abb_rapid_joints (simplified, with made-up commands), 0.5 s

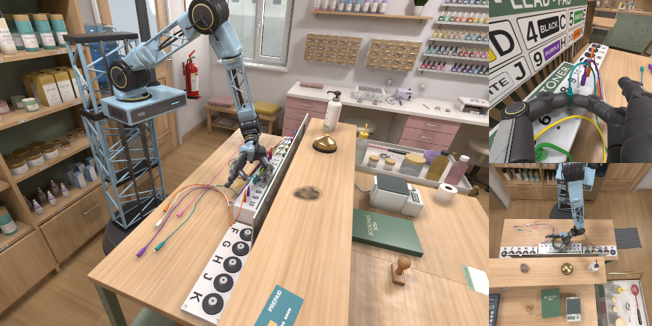R joints -9 53 12 114 -107 70 -107, 761 -9 100, 57 -71 -42, -78 -62 -1, 4, tips 0 -16 159, 30 94 176, 0 11 160, -30 107 171. Torso joints 592. Camera 1168 -727 682, -46 72 -52, 83 56 4
MoveAbsJ [-8.6,53.4,12.4,113.6,-107.2,70.0,-107.0], v10, fine, tool0;
g_MoveTo 3.6;
Set_thumb [0.0,-15.6,158.6];
Set_index [30.3,94.1,176.2];
Set_middle [0.0,11.4,160.2];
Set_ring [-30.3,106.6,171.2];
Set_torso [592.3];

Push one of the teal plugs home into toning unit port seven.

MoveAbsJ [-9.1,53.8,12.2,113.5,-107.1,70.9,-107.1], v10, fine, tool0;
g_MoveTo 0.0;
Set_thumb [0.0,-8.0,153.6];
Set_index [30.3,94.2,176.1];
Set_middle [0.0,-0.5,153.4];
Set_ring [-30.3,107.9,170.6];
